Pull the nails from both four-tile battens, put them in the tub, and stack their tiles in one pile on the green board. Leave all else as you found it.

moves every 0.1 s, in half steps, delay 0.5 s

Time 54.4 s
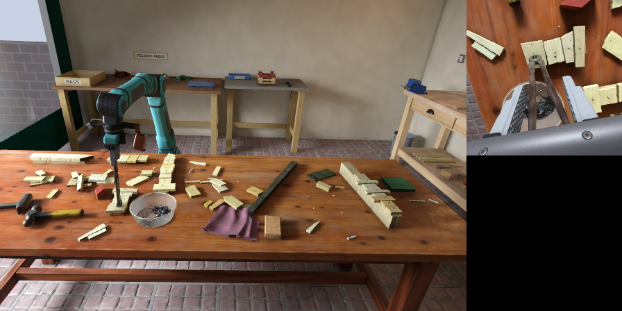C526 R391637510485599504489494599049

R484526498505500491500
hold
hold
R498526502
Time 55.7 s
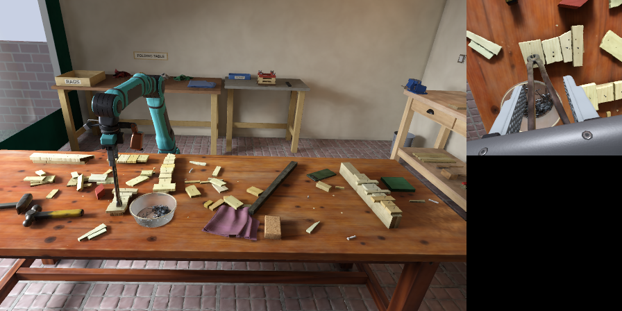C526 R387637510494600506488493599049

R445546497512500466494
R457542498510500472500
R480538501510500487500
R517526506508500511500
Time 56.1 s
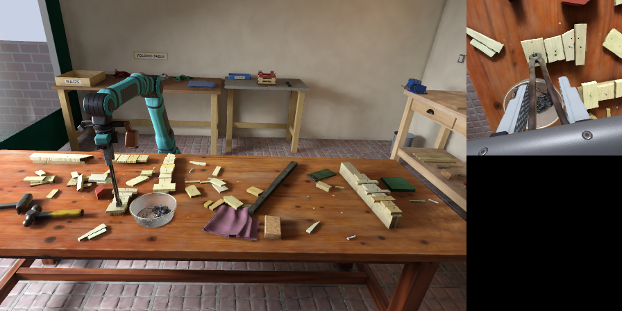C526 R383637509503600505487496599037

R554516511505500534506
R581514515502500548500
R593516518501498554500
R593522516503498550500
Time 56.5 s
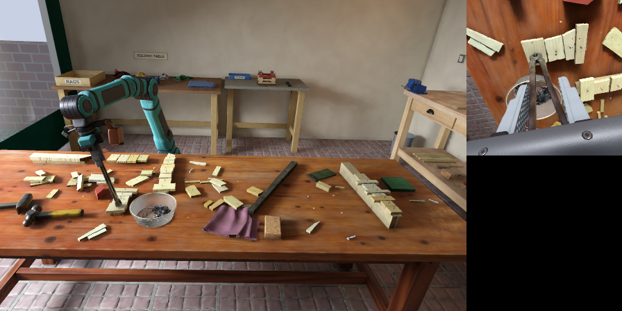C526 R374638508520598506486497599037

R582526513504500544511
R556528511504500532500
R525526507504500516500
R484524502507500493500
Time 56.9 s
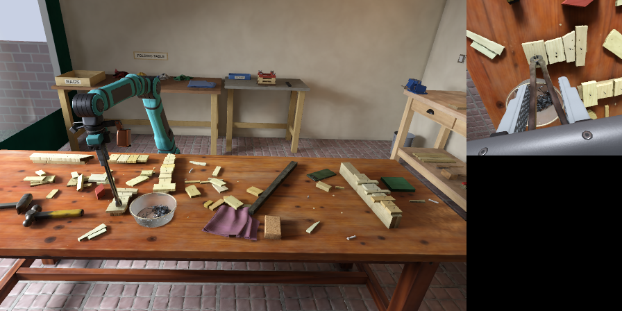C526 R381637509504600504488496599037

R451526497508500473500
R449534495506500473500
R461542495505500479483
R469544498504500481500
